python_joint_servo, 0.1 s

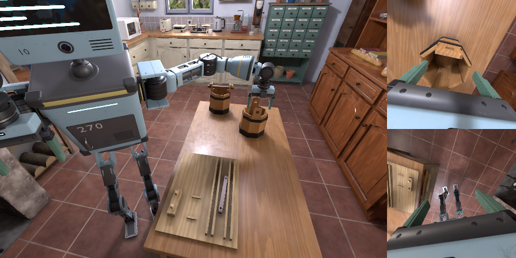R joints 127 27 -67 103 -70 115 -98, 417 -113 1184, 0 0 -100, 0 -100 0, 110. L joints 104 118 -87 68 95 -88 100, 102 814 971, -1 0 -100, 49 87 0, 108. Torso joints 435. Base. Camera 836 159 1510, -75 26 -61, 34 94 -2
right.servo_j([2.216, 0.479, -1.167, 1.793, -1.224, 2.007, -1.705])
right.gripper.move(0.110)
left.servo_j([1.822, 2.054, -1.514, 1.182, 1.666, -1.527, 1.754])
left.gripper.move(0.108)
torso.move(0.435)
base.move(0.000, 0.000, 0.000)

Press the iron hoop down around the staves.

left.servo_j([1.822, 2.047, -1.524, 1.102, 1.672, -1.527, 1.680])
